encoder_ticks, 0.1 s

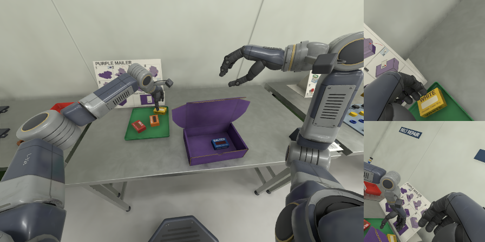R joints 48 72 -19 100 93 -90 -4, 468 -192 1159, 30 50 -81, 58 58 57, 26, tips 15 26 124, 21 68 125, 4 68 125, -13 69 122, -28 71 109. L joints 17 89 -77 62 65 -69 33, 666 58 929, -1 -1 -100, -98 22 1, 70, tips 15 -5 124, 21 -90 125, 4 -89 125, -12 -90 122, -27 -91 108. Torso joints 468. Base. Head -6 45. Camera 115 -9 1333, 71 -7 -70, -10 -99 0
2589,2865,1830,3182,3106,1025,2006,26,15,26,124,21,68,125,4,68,125,-13,69,122,-28,71,109,2247,3064,1167,2755,2783,1259,2427,70,15,-5,124,21,-90,125,4,-89,125,-12,-90,122,-27,-91,108,468,0,0,2048,1982,2556

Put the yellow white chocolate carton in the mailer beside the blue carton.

2589,2867,1831,3181,3107,1025,2007,26,15,26,124,21,67,125,4,68,125,-13,69,122,-28,70,109,2169,3074,1187,2554,2828,1316,2258,70,15,-5,124,21,-90,125,4,-90,125,-12,-90,122,-27,-91,108,468,0,0,2048,1983,2555
